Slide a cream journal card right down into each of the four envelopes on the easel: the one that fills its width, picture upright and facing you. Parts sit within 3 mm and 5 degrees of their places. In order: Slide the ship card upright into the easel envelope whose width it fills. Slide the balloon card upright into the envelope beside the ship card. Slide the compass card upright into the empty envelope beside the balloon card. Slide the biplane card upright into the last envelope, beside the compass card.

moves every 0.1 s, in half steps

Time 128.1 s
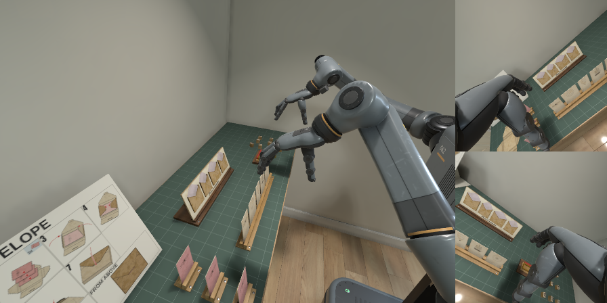C530 R564583470501600500409501541096t517487622i529606624m506607625r482607621e661568497 L536578365500600500591499459096t517513622i529394623m506393625r482393621e588582286

hold
B502500504
B508500515
B516500531
R492502497 L494504498 B523501547
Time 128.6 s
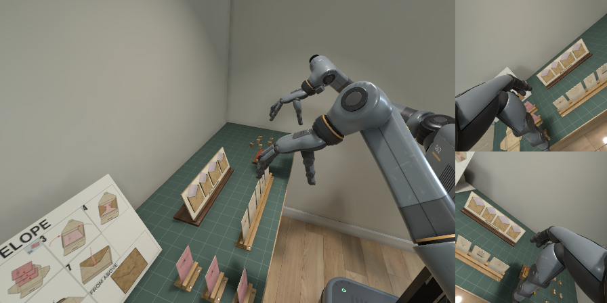C530 R555583465500600500406500535096t517487622i529606624m506607625r482607621e652568497 L533578359500600499593500464096t517513622i529394623m506393625r482393621e588582283

L492504495 B528502559
R494502494 B533502566
L500500496 B536502569
B537502571
B536503571
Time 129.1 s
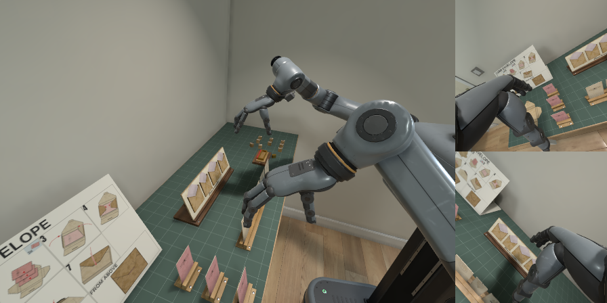C530 R517583433501600500401501510096t517487622i529606624m506607625r482607621e605568489 L523578324501600500599499489096t517513622i529394623m506393625r482393621e596582267

B533502566
B529502556
B524501544
B517501532
R503498507 B509501518
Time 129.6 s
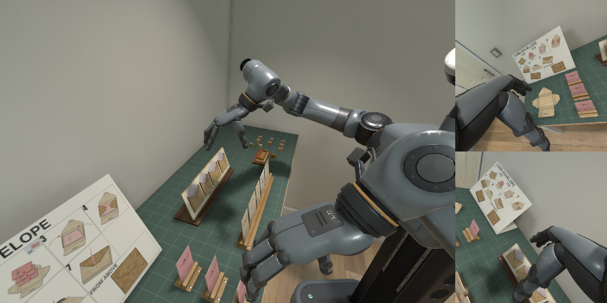C530 R497583406501600501400501493096t517487622i529606623m506607625r482607621e569568475 L521579300501600500600499507096t517513622i529394623m506393625r482393621e605582255

L504498505
L504498505
R505498503
hold
hold
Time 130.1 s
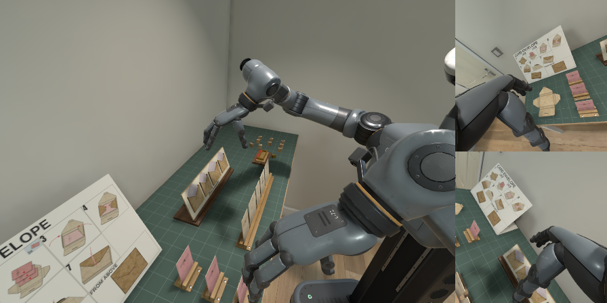C530 R496583405501600500400501492096t517487622i529606623m506607625r482607621e568568475 L522578299501600500600499508096t517513622i529394623m506393625r482393621e605582255

L498500499
hold
hold
R500500500
hold
R500500500 B500500500
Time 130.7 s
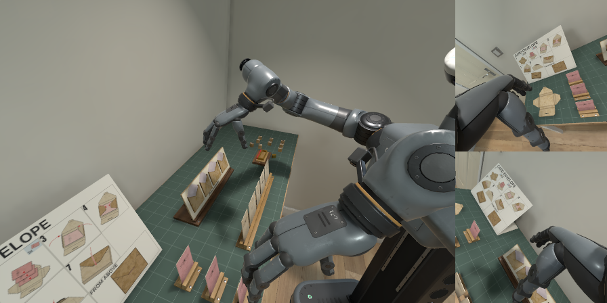C530 R496583405501600500400501492096t517487622i529606623m506607625r482607621e568568475 L522578299501600500600499508096t517513622i529394623m506393625r482393621e605582255

Rr501494501
Rr503467498
Rr505439475
Rr504446454
Rr502471452
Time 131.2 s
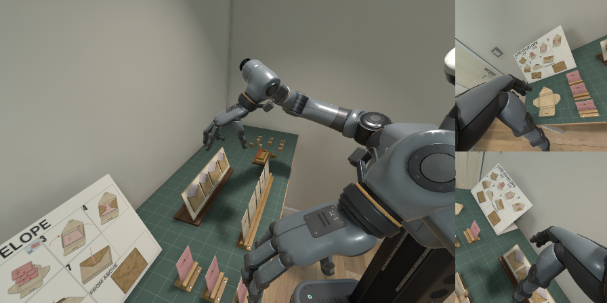C530 R496583405501600500400501492096t517487622i529606623m506607625r487547597e568568475 L522578299501600500600499508096t517513622i529394623m506393625r482393621e605582255

Rr500493474
Rr500498492
Rr500500495
R505504503t500505501i500496501m500495500
R512512510500504500500t500510502i499490501m500489500
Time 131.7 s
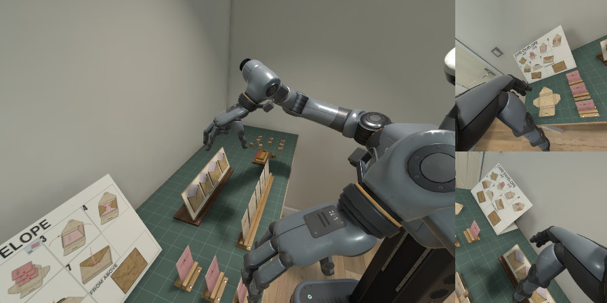C530 R497583405501600500400501492096t517488622i529605624m506606625r487540568e568568475 L522578299501600500600499508096t517513622i529394623m506393625r482393621e605582255

R523524524498508499500t500514502i499489501m500488500
R539540539499512497500t500512501i499488500m500488500
R551554550499516497500t500507500i499489500m500488500
R557560556499520497500i499489500m500488500
R559562560500520496500t500503498i499489500m500488500
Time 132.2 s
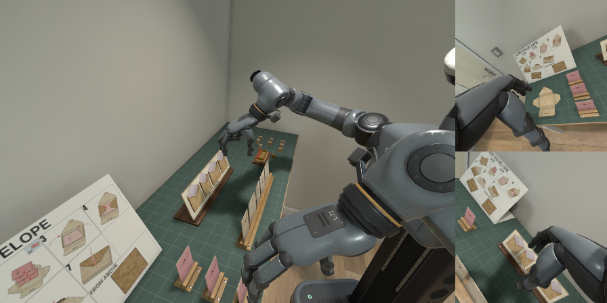C530 R508595416502600500400502505066t517503624i527586625m506586625r487540567e579570487 L522578299501600500600499508096t517513622i529394623m506393625r482393621e605582255

R560564558499520494500t500509500i499489500m500488500
R560564558499518494500t500511500i499488500m500488500
R560564558500518496500t500511500i499488500m500488500
R560564558500520496500t500510500i499488500m500488500
R559564557499520494500t500510500i499494500m500495500
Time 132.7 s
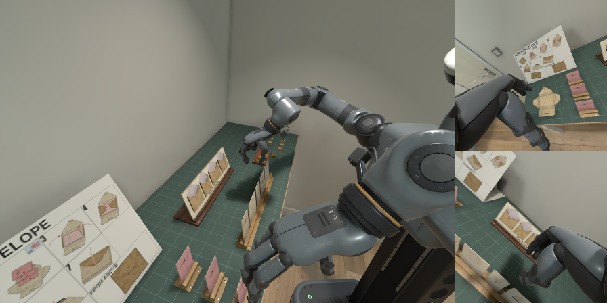C530 R524613432505600499403505523034t517517624i525567625m506567625r487540567e601565498 L522578299501600500600499508096t517513622i529394623m506393625r482393621e605582255

R555560552499518494500t500511500i500495500m500496500
R546550544499516497500t500511500m500498500
R533542531499512497500t500505499i500495499m500495499r500500499
R519534515t500501500i500500499m500499500r500499500
R508524505t500502500i500500499m500499500r500499500
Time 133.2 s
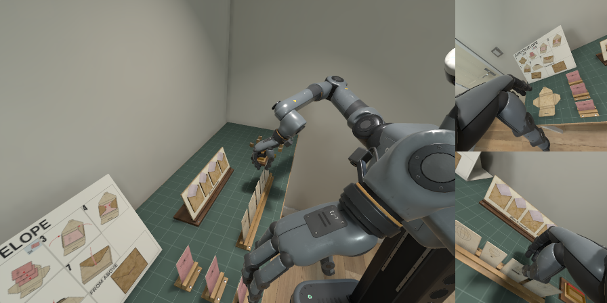C530 R535626442507600497407508535016t517528623i525561624m506561624r487540566e614555499 L522578299501600500600499508096t517513622i529394623m506393625r482393621e605582255

R503512502t501511497i500497499m500496498r500500498
Rt500502500i500501501m500501500r500501500
hold
Rt499496501r500500501
hold
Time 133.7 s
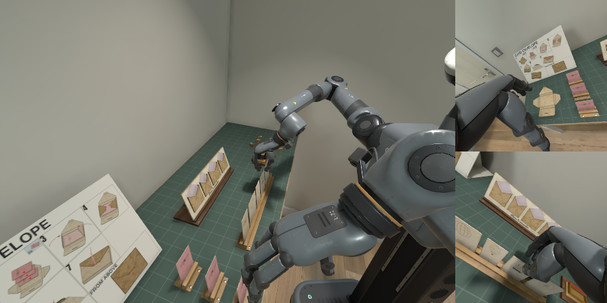C530 R536627442508600497407508535015t517531623i525563625m506562624r487540567e614555499 L522578299501600500600499508096t517513622i529394623m506393625r482393621e605582255

hold
R498506503
R497514505502498501500t500503500i500496500m500497500
R498522506t500505500i499494500m500495500
R498526506501498498500i499494499m500495500
R501524503t500504500i499493499m500495500
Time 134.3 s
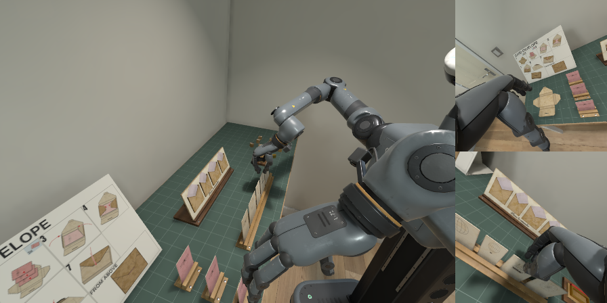C530 R535632443508600498406508534007t517535623i524557625m506558625r487540567e613557500 L522578299501600500600499508096t517513622i529394623m506393625r482393621e605582255

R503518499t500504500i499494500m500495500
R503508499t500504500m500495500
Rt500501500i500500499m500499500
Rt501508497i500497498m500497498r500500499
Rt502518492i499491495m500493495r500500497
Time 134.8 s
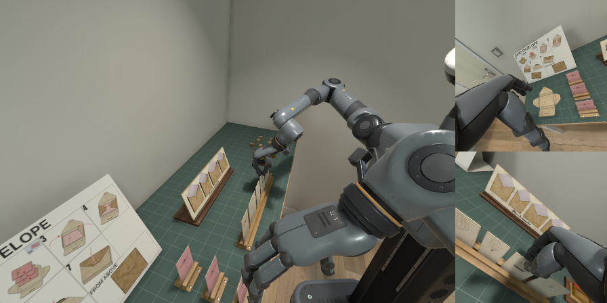C530 R536634443508600498406508533000t517538623i524553624m506553624r487540566e613558500 L522578299501600500600499508096t517513622i529394623m506393625r482393621e605582255

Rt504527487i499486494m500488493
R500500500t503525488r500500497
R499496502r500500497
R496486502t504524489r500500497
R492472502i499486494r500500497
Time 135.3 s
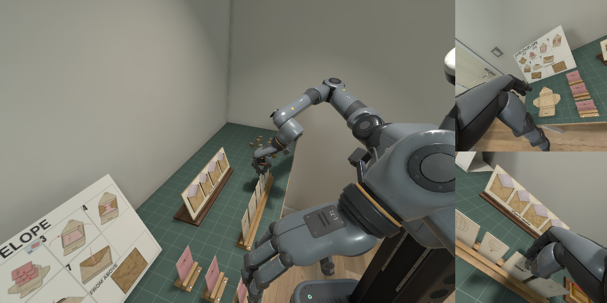C530 R535633444508600498406508533000t516540622i524552624m506552623r487540561e613557500 L522578299501600500600499508096t517513622i529394623m506393625r482393621e605582255

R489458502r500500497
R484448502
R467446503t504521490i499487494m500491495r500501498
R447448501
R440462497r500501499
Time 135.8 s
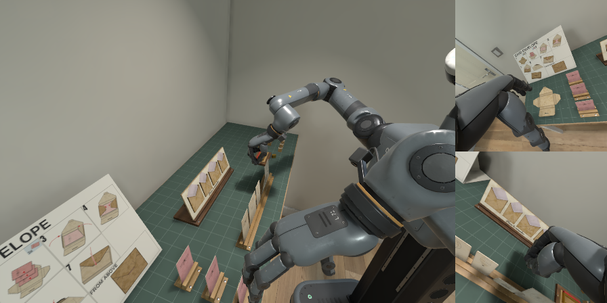C530 R528619444508600498406508533000t516545621i524551624m506550622r487541558e610559499 L522578299500600500600500508096t517513622i529394623m506393625r482393621e605582255

R466484494m500490495r500501499
Ri499486494r500501499
R503498499r500501499
Rt504519491i499487494m500492495r500501499
R510506499501500503500t503513493i499491496m500495497r500500501
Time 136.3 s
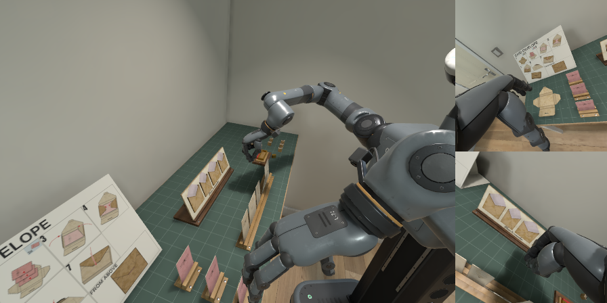C530 R523617443508600498406508533000t516545621i524551624m506549623r486543556e606562499 L522578299500600500600500508096t517513622i529394623m506393625r482393621e605582255

R524516496503500507500t501500498i500501499m500504500r500499505
R545528493504500512500t500488501i501509501m500513502r500499507
R566538490505500518500t500485502i501512502m500514503
R566536490505500518500i501510501m500510502r500499505
R548528493505500515500r500499504
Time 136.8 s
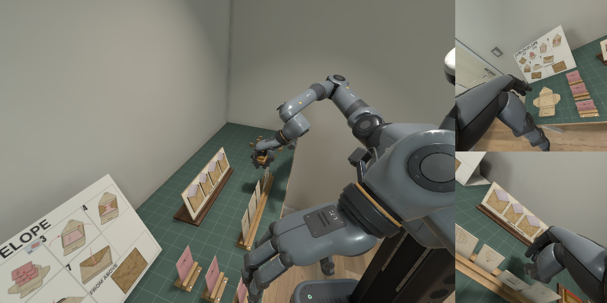C530 R535625442496600502406495533015t516531622i525563626m506563625r487541564e616553499 L522578299501600500600499508096t517513622i529394623m506393625r482393621e605582255

R525516497t500498501r500499503
Rt500500501m500499500
R500502500500500500500i500499500m500499500
Rt501501500
Rt501502500
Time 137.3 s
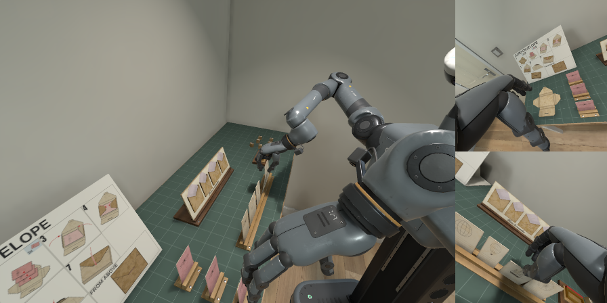C530 R538627441492600504406491533017t516530623i525564625m506563625r487540567e617551498 L521578299501600500600499508096t517513622i529394623m506393625r482393621e605582255

Rt501501500
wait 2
R504506500
R509512501501500503500t500502500i500495499m500496499
R511520502t500504500i499493499m500494499
R511526502m500495500
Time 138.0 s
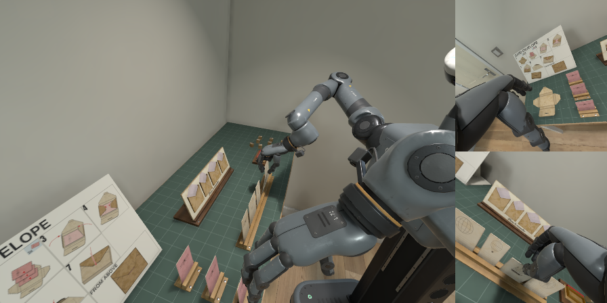C530 R540630441491600504406490533011t517532623i525559625m506560624r487540567e617551498 L522578299501600500600499508096t517513622i529394623m506393625r482393621e605582255

R506526502t500504500i500495500m500496500
R502520501t500504500i500496500m500496500
Rt500504500i500496500m500495500
R500502500t500504500i500496500m500495500
Rt500504500
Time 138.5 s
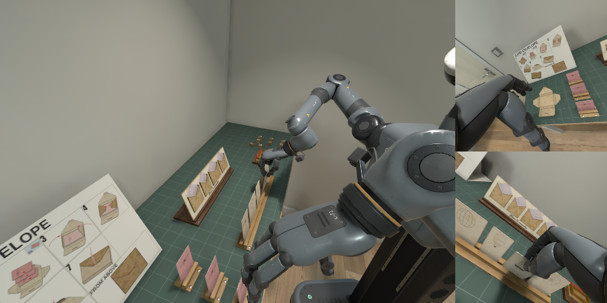C530 R540634442491600504406490533000t517537624i524553625m506553625r487540567e616553499 L522578299501600500600499508096t517513622i529394623m506393625r482393621e605582255

Rt501509497i500496498m500496498r500500499
Rt502520491i499491495m500492494r500500497
Rt504528486i499486493m500488492
R500498500r500500497
R500486500t504526488i499485494r500500497
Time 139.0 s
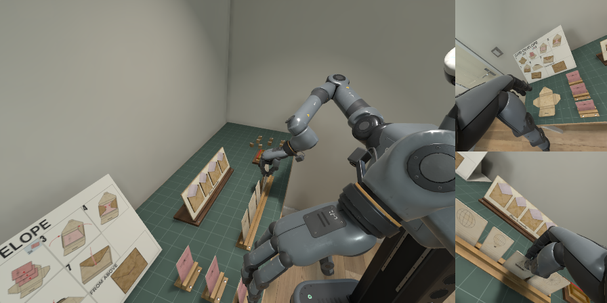C530 R540634442491600504406490533000t517540623i524552624m506552624r487540564e616553499 L521578299501600500600499508096t517513622i529394623m506393625r482393621e605582255

R500472500t504525488m500488493r500500497
R499460502i499485493r500500497
R493450500
R479444499r500501497
R462444499
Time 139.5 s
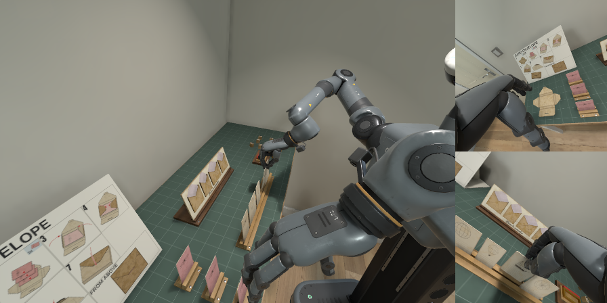C530 R539624442491600504406490533000t517540623i524552624m506552624r487541560e620548497 L522578299501600500600499508096t517513622i529394623m506393625r482393621e605582255

R439446494
R419450486m500488494r500501498
R408464474497500493500
R404480464498500489500e380596480
R403490459496500488500e386576462
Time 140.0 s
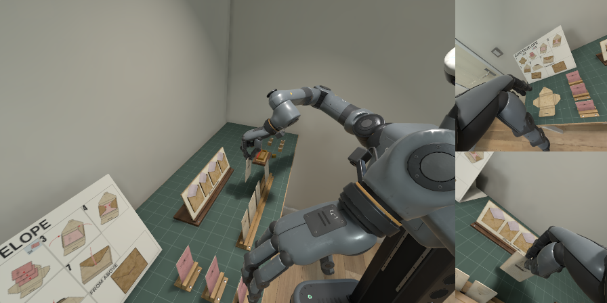C530 R517611437497600502406496534000t517540623i524552624m506552624r486542556e598568498 L522578299500600500600500508096t517513622i529394623m506393625r482393621e605582255

R402488456498500489500
R407490456498500489500
R406490458497500491500
R403488459497500491500
R401488458497500491500
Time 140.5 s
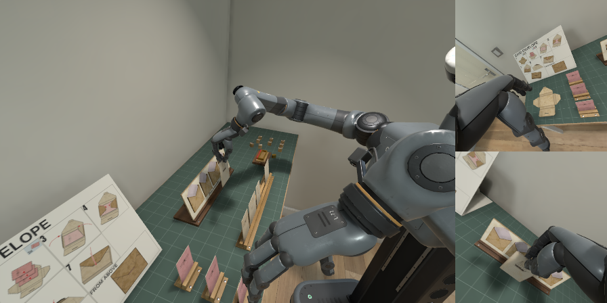C530 R491609425509600498406509533000t517540623i524552624m506551624r486542556e572577480 L522578299500600500600500508096t517513622i529394623m506393625r482393621e606582255

R402488460495500492500
R402488460495500492500
R407488464495502492500
R415490466495502492500
R437492476498500496500
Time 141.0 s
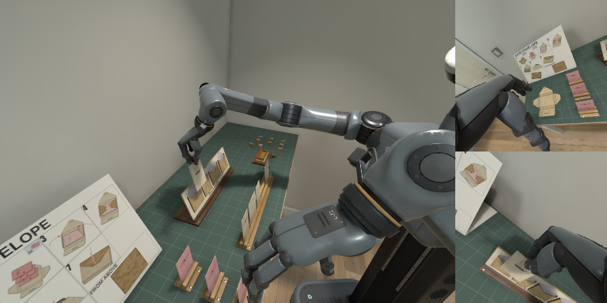C530 R467606414520598494408521533000t517540623i524552624m506551624r486542556e556572452 L521578299501600500600499508096t517513622i529394623m506393625r482393621e606582255

R461496487500500500500
R479498499
R493498503499502502500
hold
hold
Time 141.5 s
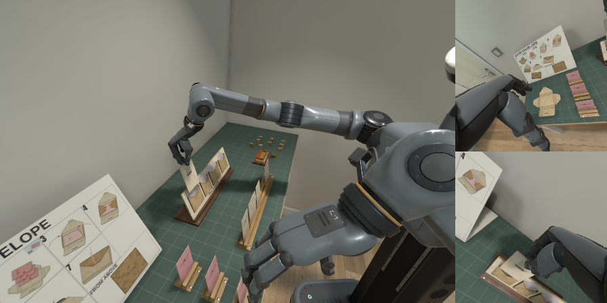C530 R462606412521598493408522533000t517540623i524552624m506551624r486542556e554569444 L522578299501600500600500508096t517513622i529394623m506393625r482393621e606582255

hold
hold
hold
R495506504499498502500
R488514507
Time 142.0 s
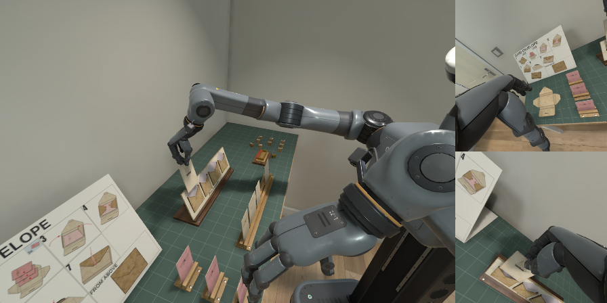C530 R461607413520598493408521532000t517540623i524552624m506551624r486542556e554570445 L522578299501600500600499508096t517513622i529394623m506393625r482393621e606582255

R487522509497498501500
R488528507497496501500
R498530503
R506528499
R511530498498500499500
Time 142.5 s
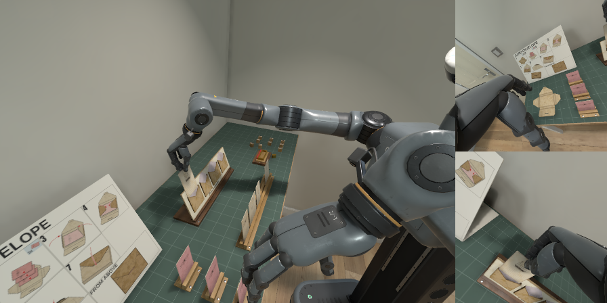C530 R460614414520598492407522530000t517540623i524552624m506552624r486542556e554573445 L522578299501600500600499508096t517513622i529394623m506393625r482393621e606582255

R512536496498500496500
R512542496499500494500e502530504
R512544496499500494500e502530504
R512538496498500496500
R509526497498500496500t503520492i499489495m500491495
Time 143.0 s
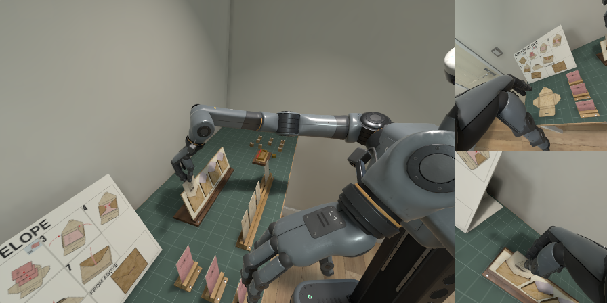C530 R463625412524597491408526530000t517540623i524552624m506552624r486542556e555580448 L521578299501600500600499508096t517513622i529394623m506393625r482393621e605582255

R508520498t501507498i500496499m500497499
R504514498t500499500i500501500m500501500
R503508499t500499500i500501500
Rt500499500i500502500m500502500
Rt500499500i500502500m500503500
